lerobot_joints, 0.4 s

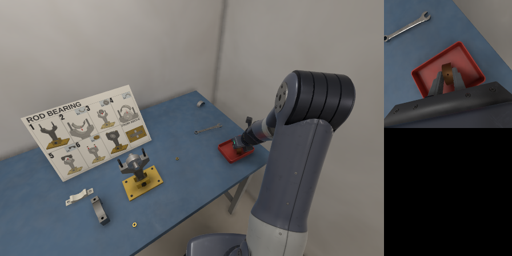R joints 11 41 99 34 20 -57, 556 -48 36, 42 12 -90, 27 -96 0, 24. Torso joints 515. Base. Head 2 45. Camera 22 157 693, 70 3 -71, 4 -100 0
{"j1.pos": 10.6, "j2.pos": 40.9, "j3.pos": 99.0, "j4.pos": 34.4, "j5.pos": 20.1, "j6.pos": -56.5, "grip.pos": 22, "t1.pos": 514.7, "forward.pos": 0.0, "left.pos": 0.0, "turn_left.pos": 0.0, "pan.pos": 2.4, "tilt.pos": 45.3}

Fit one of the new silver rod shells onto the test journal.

{"j1.pos": 10.6, "j2.pos": 41.0, "j3.pos": 98.9, "j4.pos": 34.2, "j5.pos": 20.1, "j6.pos": -56.3, "grip.pos": 33, "t1.pos": 514.8, "forward.pos": 0.0, "left.pos": 0.1, "turn_left.pos": 0.0, "pan.pos": 2.4, "tilt.pos": 45.3}
